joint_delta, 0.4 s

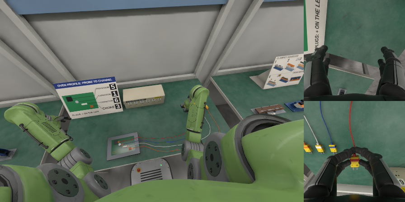R joints 23 -10 33 97 126 140 13, 449 -355 89, 18 -7 -98, 0 100 -7, 0, tips 18 -3 146, 18 6 148, -18 18 146, -18 -16 146. L joints 42 -3 56 65 115 158 87, 418 476 136, 5 -3 -100, -96 -27 -4, 126, tips 18 74 147, 18 -74 147, -18 -74 147, -18 74 147. Torso joints 783. Base. Head -11 55. Camera 103 -13 769, 56 -11 -82, -18 -98 0

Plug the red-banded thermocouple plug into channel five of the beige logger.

R354473480578508485659500t500530478i500456465m500457473r500542474 L500501499500501499501500 B500500500
